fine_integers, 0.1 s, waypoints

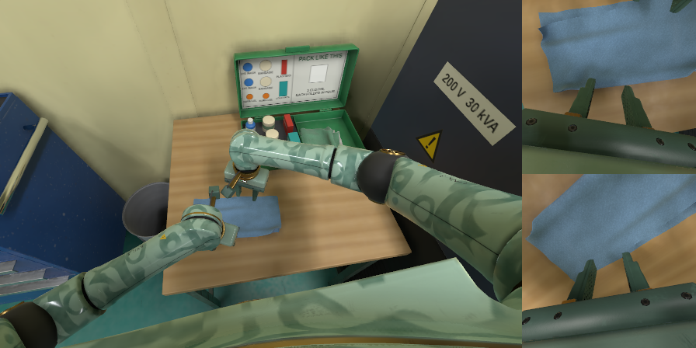R 451 -41 62, -2 5 -100, 47 88 4, 40. L 354 46 58, 31 -9 -95, -46 -89 -7, 40. Base. Head -11 56. Camera 104 -14 687, 55 -11 -83, -20 -98 0
45149,-4079,6151,-7587,-30141,-694,3971,35402,4640,5791,29954,-7484,5100,4016,0,0,0,-1993,9804

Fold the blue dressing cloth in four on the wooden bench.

46146,-2928,5907,-5451,-30484,-511,3971,35375,3495,5441,30406,-5332,5521,4015,-43,-43,9,-1821,9784
